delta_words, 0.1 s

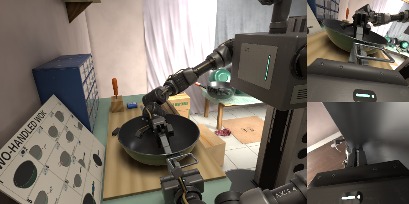R 32 390 520, 21 28 -93, 11 94 31, 7. L 39 403 492, -20 0 98, 98 -7 20, 7. Base. Camera 475, -2 36 93, 100 5 0

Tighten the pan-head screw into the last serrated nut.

R up 1 tipaway 0 close 7 L left 1 tipnear 2 ccw 2 tipleft 7 close 7 B500500500
